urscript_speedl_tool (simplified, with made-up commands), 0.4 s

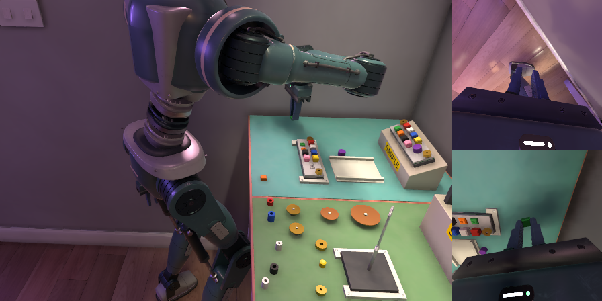R 243 588 1062, 0 100 1, -23 -1 97, 16. L -304 1051 1117, -1 100 -3, 84 2 55, 21. Base. Camera 1454, 1 57 82, 100 -1 0

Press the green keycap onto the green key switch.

right: speedl(in_tool([0.025, -0.206, -0.005, -0.01, 0.01, 0.37]), a=5)
right: rq_move(229)
left: speedl(in_tool([0.000, 0.000, 0.000, 0.00, 0.00, 0.00]), a=5)
left: rq_move(207)
set_base([0.000, 0.000, 0.000])
